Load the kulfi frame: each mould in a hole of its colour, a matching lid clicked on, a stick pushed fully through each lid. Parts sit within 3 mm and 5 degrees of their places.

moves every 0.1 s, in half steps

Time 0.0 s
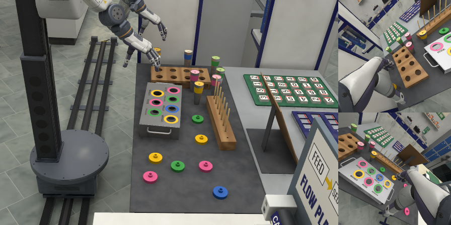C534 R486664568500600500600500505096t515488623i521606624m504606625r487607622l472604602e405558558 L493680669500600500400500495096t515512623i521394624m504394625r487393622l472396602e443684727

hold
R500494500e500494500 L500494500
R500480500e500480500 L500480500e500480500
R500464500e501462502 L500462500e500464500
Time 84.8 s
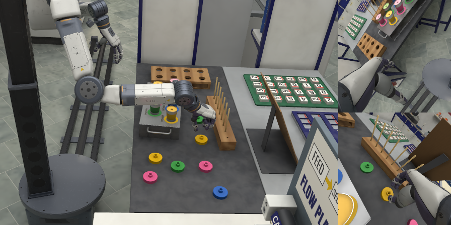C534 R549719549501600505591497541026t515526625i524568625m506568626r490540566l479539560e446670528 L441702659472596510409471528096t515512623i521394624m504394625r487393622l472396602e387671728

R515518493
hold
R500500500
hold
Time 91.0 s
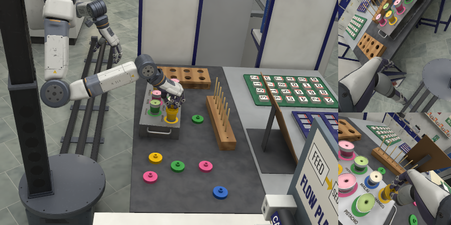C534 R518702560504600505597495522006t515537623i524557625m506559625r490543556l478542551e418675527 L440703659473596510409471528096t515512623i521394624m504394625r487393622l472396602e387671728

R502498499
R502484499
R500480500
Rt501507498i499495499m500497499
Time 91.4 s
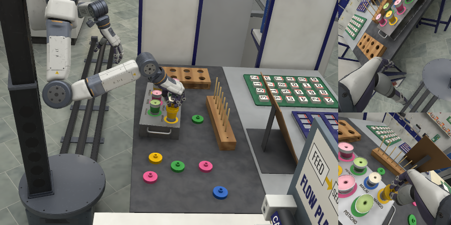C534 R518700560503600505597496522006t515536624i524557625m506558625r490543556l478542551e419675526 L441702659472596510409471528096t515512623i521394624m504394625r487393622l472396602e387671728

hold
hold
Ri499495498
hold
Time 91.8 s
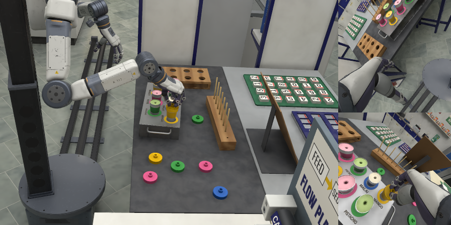C534 R518699560503600505597496522007t515536624i524557626m506559625r490543556l478542551e419675526 L441702659472596510409471528096t515512623i521394624m504394625r487393622l472396602e387671728

hold
hold
hold
R500504500
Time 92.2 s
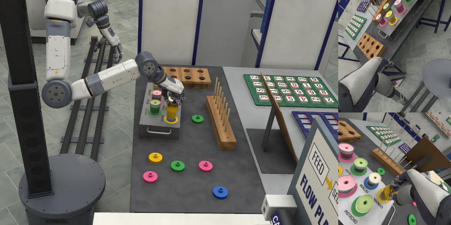C534 R518699560503600505597496522007t515536624i524557625m506559625r490543556l478542551e419675526 L441702659472596510409471528096t515512623i521394624m504394625r487393622l472396602e387671728

R502508499
R500512500
R500512500t500506498i499497499m500498499
Rt500502500i500499500m500499500
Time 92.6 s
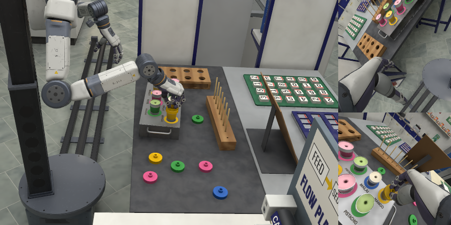C534 R518701560503600505597496522007t515536624i524557626m506559625r490543556l478542551e418675526 L441702659472596510409471528096t515512623i521394624m504394625r487393622l472396602e387671728

Rt500499500i500501500m500501500
Rt500497500i500503500m500503500
Rt500495500i500505500m500505500
Rt500491500i500511499m500509500r500498504l501498502
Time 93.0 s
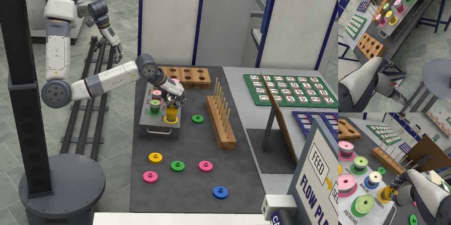C534 R518701560503600505597496522015t515532624i524561626m506562625r490543556l478542551e418675527 L441702659472596510409471528096t515512623i521394624m504394625r487393622l472396602e387671728

Rt500491500i500508500m500506500r500499504l500499503
Rt500494500i499505500r500498507l501498506
Rt500496500l500499504
Rt500500501r500500504
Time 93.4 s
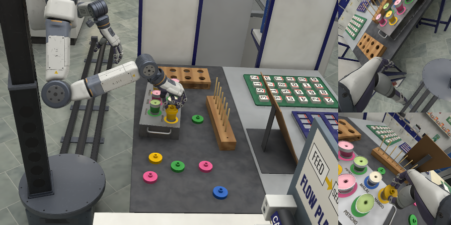C534 R518701560503600505597496522028t515524624i524568626m506567625r490540563l478539557e418675527 L441702659472596510409471528096t515512623i521394624m504394625r487393622l472396602e387671728

R500498500t500501500r500500502l500500502
R500486500t500502500r500500502
R501468502r500500502
R509444508r500500502l501500501
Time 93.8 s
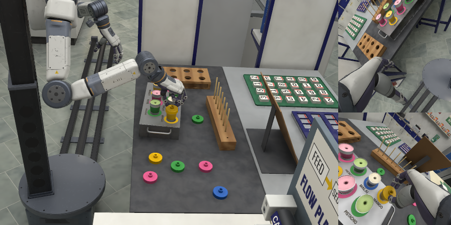C534 R518697560503600505597496522027t515526624i524568626m506567625r490541565l478539558e419675526 L441702659472596510409471528096t515512623i521394624m504394625r487393622l472396602e387671728

R519432515500498500500
R529448520500486500500l500500501
R535480525500474500500
R543504531500464500500
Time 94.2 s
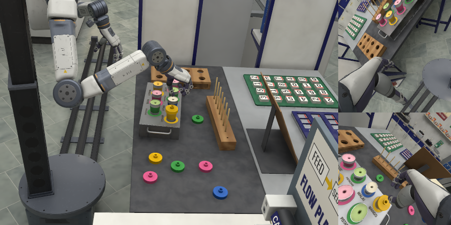C534 R524689564503600505594496533026t515526624i524568626m506567625r490541566l478539559e429673524 L441702659472596510409471528096t515512623i521394624m504394625r487393622l472396602e387671728

R551518537500462500500
R557524541500462500500
R558528545500462500500e571492520
R557528543500462500500e569492527
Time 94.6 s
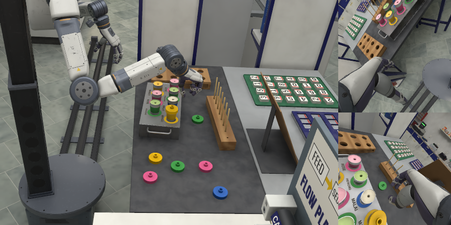C534 R535694573501600505582497557026t515526624i524568626m506567625r490541566l478539559e442670525 L441703659472596510409471528096t515512623i521394624m504394625r487393622l472396602e387671728

R555528542500460500500e568490530
R546528534500460500500
R538532528500464500500
R535544527500472500500
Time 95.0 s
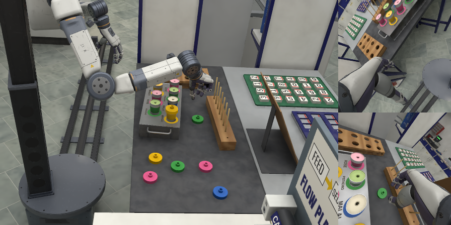C534 R544700579499600505564497576026t515526624i524568626m506567625r490541566l478539559e455668530 L441702659472596510409471528096t515512623i521394624m504394625r487393622l472396602e387671728

R533560526500484500500
R525574520500492500500
R516582512
R506572506499500498500
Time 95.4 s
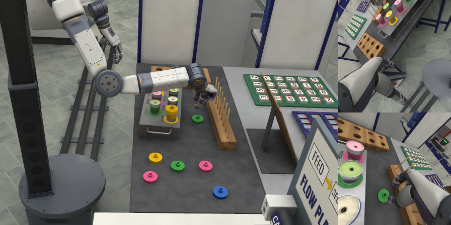C534 R549715583498600505560497580026t515526624i524568626m506567625r490541566l478539559e460669537 L441702659472596510409471528096t515512623i521394624m504394625r487393622l472396602e387671728

R502552501
R499526498
hold
hold
hold
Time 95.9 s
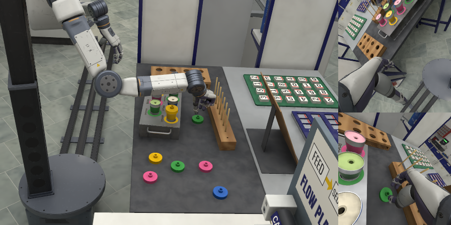C534 R549720583499600505560497580026t515526624i524568626m506567625r490541566l478539559e459670539 L441702659472596510409471528096t515512623i521394624m504394625r487393622l472396602e387671728

hold
R500500500
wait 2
R500508500
R500518500
R499532502
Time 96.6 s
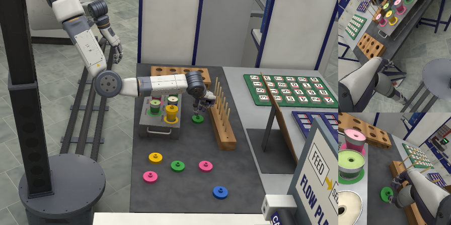C534 R549722583499600505560497580026t515526624i524568626m506567625r490541566l478539559e459670539 L441702659472596510409471528096t515512623i521394624m504394625r487393622l472396602e387671728

R501538502
R501534502
R500526500
R500514500
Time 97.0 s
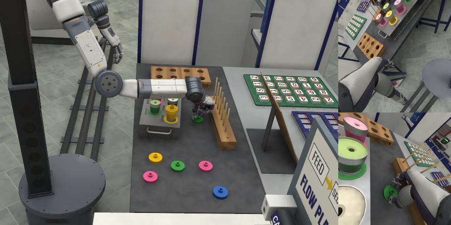C534 R549728583499600505560497580026t515526624i523568626m506567625r490541566l478539559e459671542 L441702659472596510409471528096t515512623i521394624m504394625r487393622l472396602e387671728

hold
Rt500511500i500489500m500490500
Rt500503500i500498500m500499500l501500500
Rt501509498i500495499m500496499r500500498l501500498
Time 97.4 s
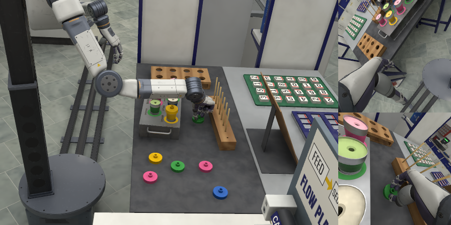C534 R549728583499600504560497580017t515530624i524562626m506563625r490541566l479539559e459671542 L440702659472596510409471528096t515512623i521394624m504394625r487393622l472396602e387671728

Rt501515495i499493497m500494497r500500497
Rt501515496i499491498m500492498l501500497
Rt500509498i499494499r500500497
R498494501t500505499i499496499m500497499r500500497l501500498
